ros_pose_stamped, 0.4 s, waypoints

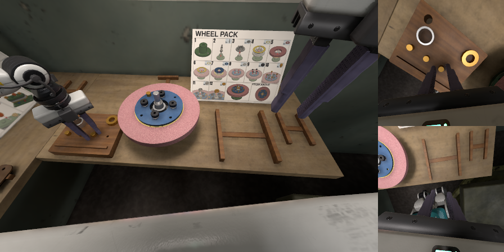R 300 -211 303, 0 0 -100, -42 -91 0, 35. L 458 337 46, 0 1 -100, 58 -81 0, 30. Base. Head -5 54. Camera 143 -7 484, 58 -6 -81, -9 -100 0
right_pose: {position: {x: 0.2998, y: -0.2106, z: 0.3029}, orientation: {x: -0.977, y: 0.213, z: -0.001, w: 0.000}}
right_gripper: {position: 0.0351}
left_pose: {position: {x: 0.4583, y: 0.3373, z: 0.0459}, orientation: {x: -0.952, y: -0.307, z: -0.001, w: 0.002}}
left_gripper: {position: 0.0304}
base: {forward: 0.0000, left: 0.0000, turn_left: 0.000}
head: {pan: -0.095, tilt: 0.943}

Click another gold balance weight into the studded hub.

left_pose: {position: {x: 0.4586, y: 0.3373, z: 0.0460}, orientation: {x: -0.952, y: -0.307, z: -0.001, w: 0.002}}
left_gripper: {position: 0.0004}
base: {forward: 0.0001, left: 0.0000, turn_left: 0.000}
head: {pan: -0.096, tilt: 0.943}
